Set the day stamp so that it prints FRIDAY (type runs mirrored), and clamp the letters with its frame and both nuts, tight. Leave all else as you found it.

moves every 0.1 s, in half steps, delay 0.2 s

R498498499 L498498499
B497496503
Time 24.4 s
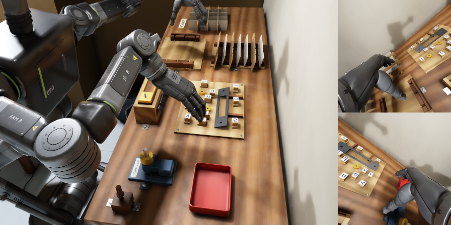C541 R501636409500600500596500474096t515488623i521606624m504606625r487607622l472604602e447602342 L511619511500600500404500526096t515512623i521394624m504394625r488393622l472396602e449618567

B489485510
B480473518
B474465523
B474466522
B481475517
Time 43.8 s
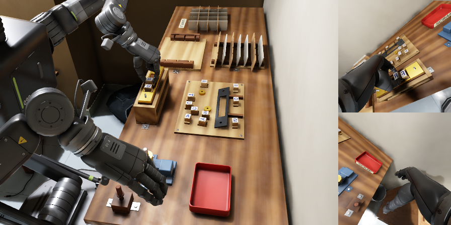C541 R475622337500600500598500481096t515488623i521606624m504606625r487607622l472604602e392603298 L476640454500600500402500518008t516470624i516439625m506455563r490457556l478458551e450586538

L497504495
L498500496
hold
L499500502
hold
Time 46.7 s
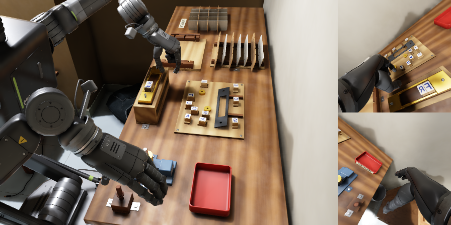C541 R475622338500600500598500481096t515488623i521606624m504606625r487607622l472604602e392603298 L495636463499600500402499518017t516475624i515431626m506456574r490460566l478461559e446589544

L589522552
L580548547501502498500
L562566535
L538576520
L517566508e508522496
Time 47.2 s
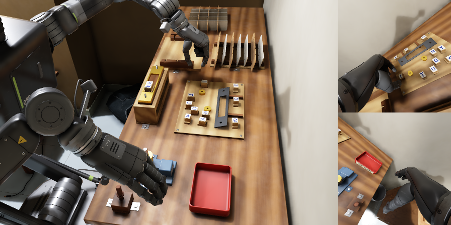C541 R475622337500600500598500481096t515488623i521606624m504606625r487607622l472604602e392602298 L521643477499600500402499519017t516475624i515431626m506456574r490460566l478461559e448594544

L503542503e504510498
L499520502
hold
L497502500
hold
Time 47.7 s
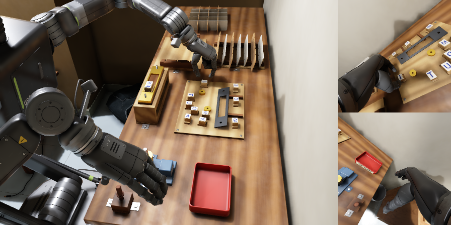C541 R475622338500600500598500481096t515488623i521606624m504606625r487607622l472604602e392603298 L524655479500600500402500519017t516475624i515431626m506456574r490460566l478461559e449598543

hold
hold
L498514499
L498528499t500497500i500505499
L497534500t499495500i500507499
L497524500
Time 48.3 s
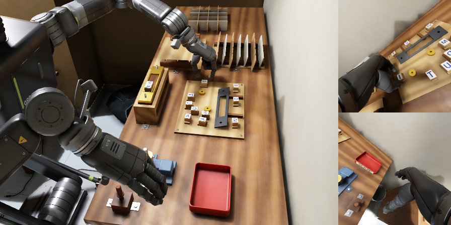C541 R475622337500600500598500481096t515488623i521606624m504606625r487607622l472604602e392603298 L524657478500600500402500519017t516475624i515431626m506456574r490460566l478461559e449599543

L497514500t499495500i500504500
Lt500501500i500499500
Lt501494498i501505498m500500499
Lt502488496i502512496m500500497r500500497l501500498
Lt502483495i502516495
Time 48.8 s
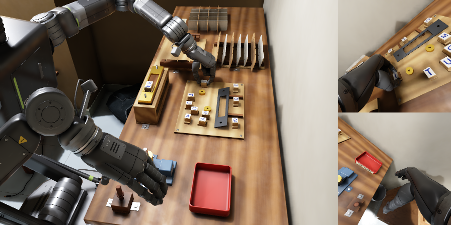C541 R475622338500600500598500481096t515488623i521606624m504606625r487607622l472604602e392603298 L524662478500600500402500519010t515471625i515436625m506456574r490460566l478461559e449600543

Lm500500497r500500497l501500497
Lm500500497r500500497
Lm500500497l501500498
Lm500500497r500500497l500500498
L500486500m500500497l500500498
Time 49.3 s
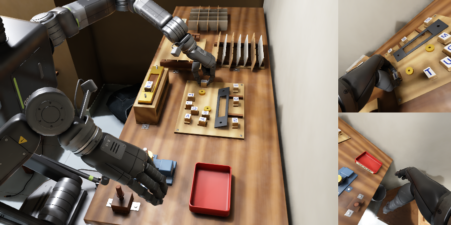C541 R475622338500600500598500481096t515488623i521606624m504606625r487607622l472604602e392603298 L524662478500600500402500519007t515469624i515438625m507456571r490460562l479460556e449600543

L499468502m500500497r500499497l500500498
L496440499
L491414498m500500497r500499498l500499498e494470501
L479400491e489462504
L458400482e485458506
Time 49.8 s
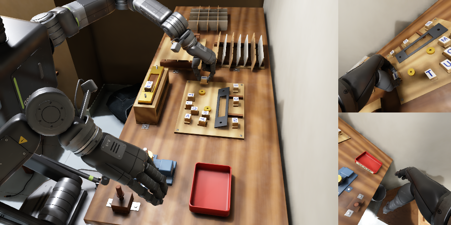C541 R475622338500600500598500481096t515488623i521606624m504606625r487607622l472604602e392603298 L524657478500600500402500519007t515470624i515438625m507456566r490459558l479460553e449599543

L436416471m500499498r499499499l500499499e485470509
L416434463e484474507
L403462458
L398476454r500499499
L394492453
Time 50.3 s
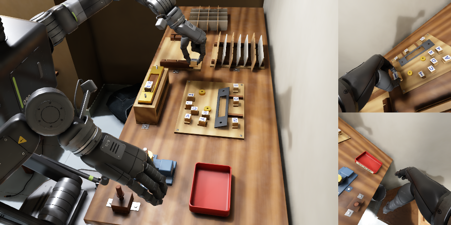C541 R475622337500600500598500481096t515488623i521606624m504606625r487607622l472604602e392603298 L512635473500600500402500519008t515469624i515438625m507455563r490458557l478459551e445590545

L392496452
L397500456e507478485
L407504459e511478483
L430510469e513486484
L461516484e510496488
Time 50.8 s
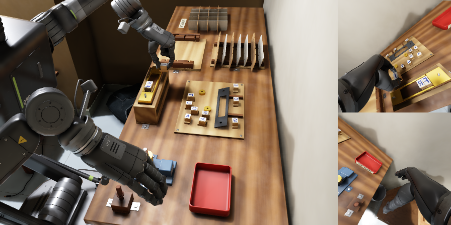C541 R475622337500600500598500481096t515488623i521606624m504606625r487607622l472604602e392602298 L486632462500600500402500519008t515469624i515438625m507455562r490457556l478459551e444587545

L487512494
L497508500
hold
hold
hold
